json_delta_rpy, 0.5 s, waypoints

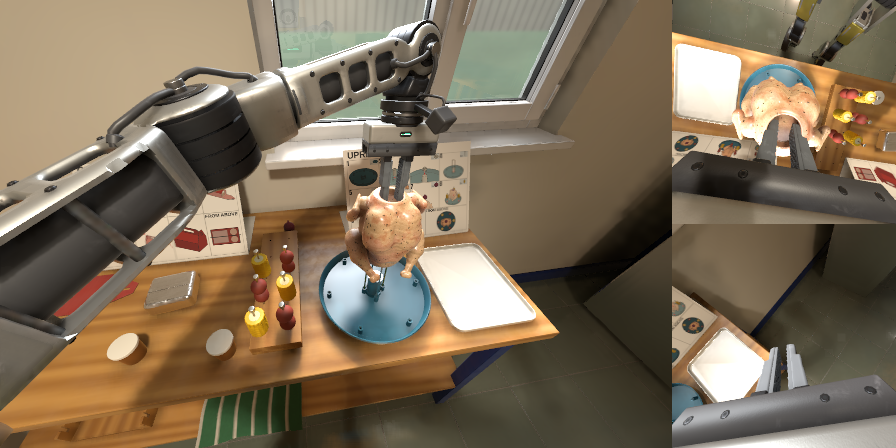R 396 -528 274, 55 -27 -79, -45 -89 0, 10. L 489 -54 319, -19 -1 -98, -22 97 3, 17. Base. Head 6 41. Camera 125 9 556, 75 8 -66, 11 -99 0

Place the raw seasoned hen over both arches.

{"right": {"position": {"x": -0.3, "y": -0.5, "z": 0.9}}, "left": {"position": {"x": 0.0, "y": 0.4, "z": -57.4}, "rotation": {"roll": 0.1, "pitch": 0.2, "yaw": 0.2}, "grip": 0.24}}
